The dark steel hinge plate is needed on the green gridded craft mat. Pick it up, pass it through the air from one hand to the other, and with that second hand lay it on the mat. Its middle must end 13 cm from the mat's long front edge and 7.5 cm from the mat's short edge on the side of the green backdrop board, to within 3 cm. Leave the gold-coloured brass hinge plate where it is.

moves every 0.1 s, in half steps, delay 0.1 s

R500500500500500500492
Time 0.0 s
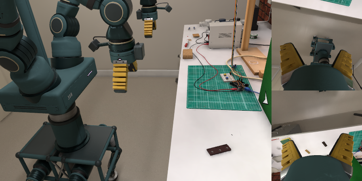C530 R488569390500600500521500598087e416477402 L511569504500600500479500402087e449477541

R511506499502504499500
R529514500505510495477
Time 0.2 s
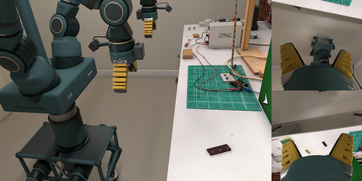C530 R488569390500600500521500598087e416477402 L511570504500600500479500402087e449477541

R552526498508518492500
R573538497512526487474
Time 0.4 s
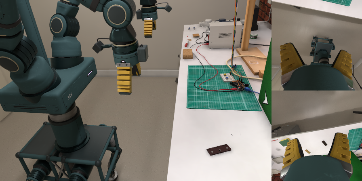C530 R492571390502600502526497597067e418478402 L511569504500600500479500402087e449477541

R584546496514530485500
R588548497515532483481
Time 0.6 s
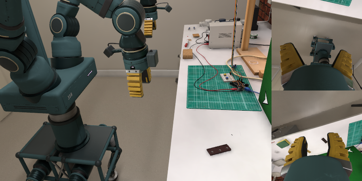C530 R500575390507600507535491593051e424481401 L511569504500600500479500402087e449477541

R588550495515532483500
R586550497515532483481
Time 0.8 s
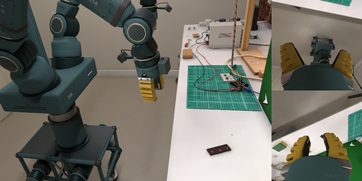C530 R509580390514598511545484588035e431486399 L511569504500600500479500402087e449477541

R582552496515532483500
R584554496515532483485
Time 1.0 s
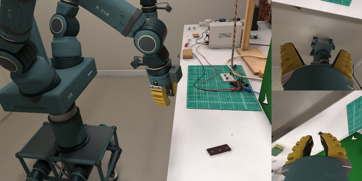C530 R518585389520597514553477582020e437491398 L511570504500600500479500402087e449477541

R584558496515534483500
R582560496515532481493
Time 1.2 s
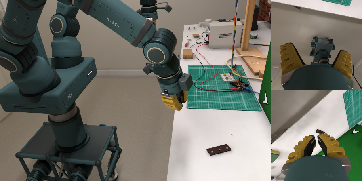C530 R526591389527595517561470574006e443497396 L511569504500600500479500402087e449477541

R578562496515532481500
R574564495515532483500
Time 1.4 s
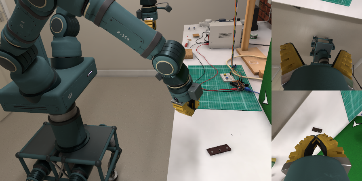C530 R535597389534592519566462565000e448503395 L511570504500600500479500402087e449477541

R571568497515532483500
R571572497515534483500
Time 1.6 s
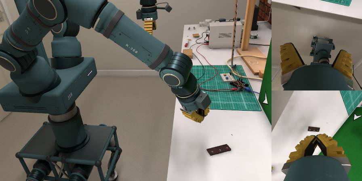C530 R542604388541589519571456554000e453511394 L511569504500600500479500402087e449477541

R566574495515534483500
R561578498515532483500
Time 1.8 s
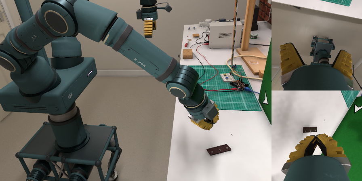C530 R548610388546587519574451546000e457519393 L511570504500600500479500402087e449477541

R552578498515530483500
R542572499512528485500
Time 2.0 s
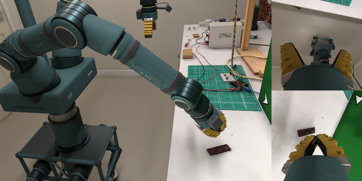C530 R555620388554582518576443532000e461528392 L511569504500600500479500402087e449477541

R528556497509522488500
R517536498507514491500
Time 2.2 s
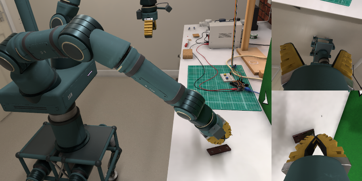C530 R559627388559579516576438522000e463536391 L511570504500600500479500402087e449477541

R509520498504508495500
hold
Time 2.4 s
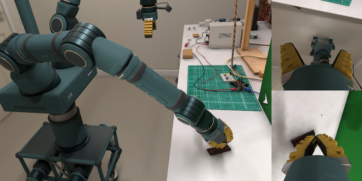C530 R561630388562577515575436518000e464541390 L511569504500600500479500402087e449477541

hold
R500502500
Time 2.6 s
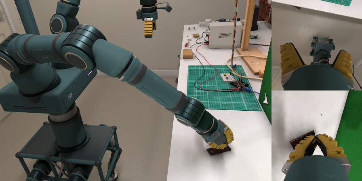C530 R561630388563577515575436517000e464542390 L511569504500600500479500402087e449477541

R500510500
R500520500
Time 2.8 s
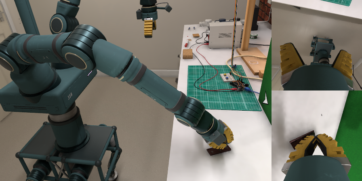C530 R561630388563577515575436517000e464542390 L511569504500600500479500402087e449477541

R500524500
R498522499
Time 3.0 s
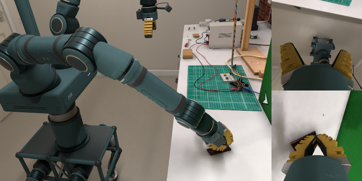C530 R561633388562577515575436517000e464544390 L511569504500600500479500402087e449477541

R491512502500502500500
R481512507500504500500
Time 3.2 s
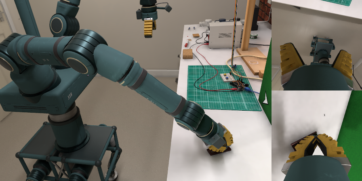C530 R561634388563576515574435517000e464545390 L511569504500600500479500402087e449477541

R467512514499506502500
R455512521499506502500
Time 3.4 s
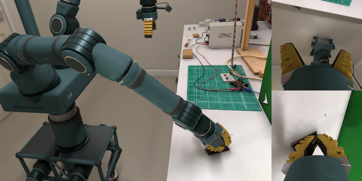C530 R560634388563576514574435516000e463544389 L511569504500600500479500402087e449477541

R446512524499508502500
R444512524500510500500
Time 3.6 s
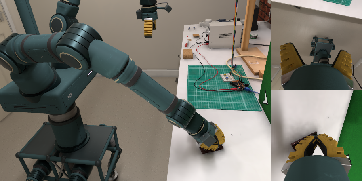C530 R554634390564576512575435514000e462540387 L511569504500600500479500402087e449477541

R442512523499510502500
R444512524501510502500
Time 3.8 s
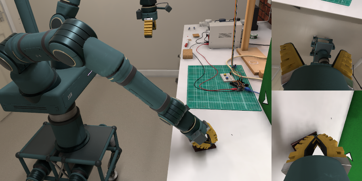C530 R549634393565576509575435511000e459537385 L511569504500600500479500402087e449477541

R444512524501510502500
R442512523499510502500
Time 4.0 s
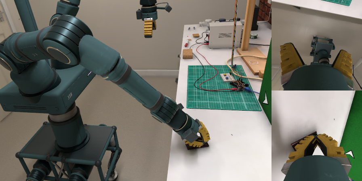C530 R543634395565576507576435508000e457534383 L511569504500600500479500402087e449477541

R442512523499510502500
R441512525501510502500
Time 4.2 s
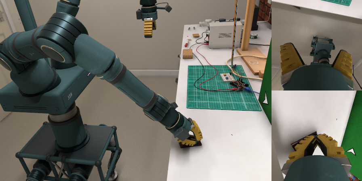C530 R538634397565576504576435506000e455532381 L511569504500600500479500402087e449477541

R446512523501508502500
R453512520499508502500
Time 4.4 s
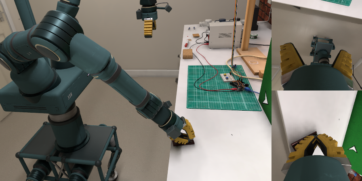C530 R532634399565576502576435503000e453530380 L511569504500600500479500402087e449477541

R465512515
R475512510499504502500
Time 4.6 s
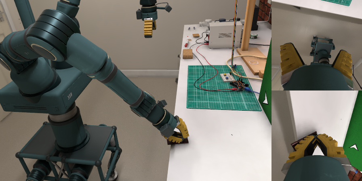C530 R528634401565576500576435501000e451529378 L511569504500600500479500402087e449477541

R484512504
hold
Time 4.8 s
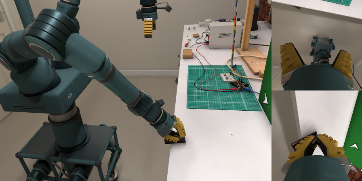C530 R526634402565576499576435500000e450529378 L511569504500600500479500402087e449477541

hold
R496496501501500498500
R493482502500500492500
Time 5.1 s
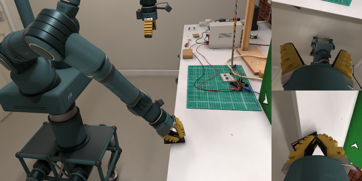C530 R526634402565576499576435500000e450529378 L511569504500600500479500402087e449477541

R479472500500500479500
R461472500500500469500
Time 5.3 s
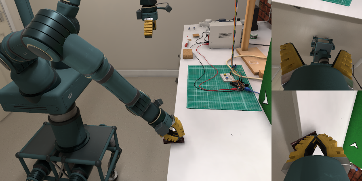C530 R525632402567575500575433500000e449529376 L511570504500600500479500402087e449477541

R449482498500500463500
R448494500498500460513
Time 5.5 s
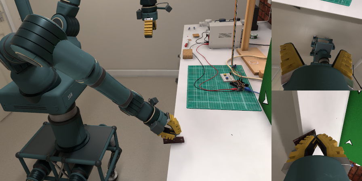C530 R521629402574567499567426500000e443531370 L511569504500600500479500402087e449477541

R448510500499500458500
R452520501501498459520
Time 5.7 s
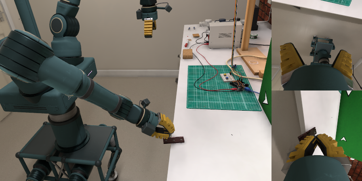C530 R516629402582557499557418500000e436537363 L511569504500600500479500402087e449477541

R459528499501498459500
R466534501501500459526
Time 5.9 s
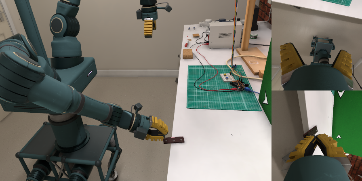C530 R511630402589545499545411500000e430547358 L511569504500600500479500402087e449477541

R479536500499500458500
R489534501499500458500
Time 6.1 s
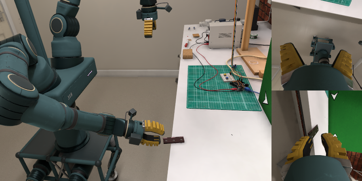C530 R508633402595532500532405500028e424558355 L511569504500600500479500402087e449477541

R504526499500500461500
R516520500500500463500
